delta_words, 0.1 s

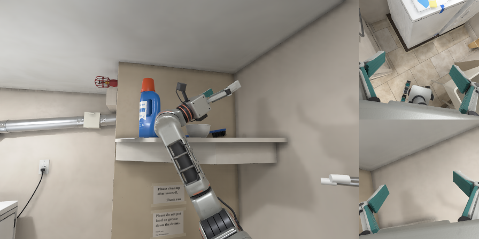R 166 -199 652, 78 -55 30, 42 10 -90, 144. L -482 -3 -141, -47 84 27, 41 -7 91, 144. Camera 1516, 0 -12 99, 100 0 0

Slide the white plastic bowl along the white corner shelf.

R left 5 down 13 away 59 tipnear 10 ccw 19 tipleft 1 open 1 L right 0
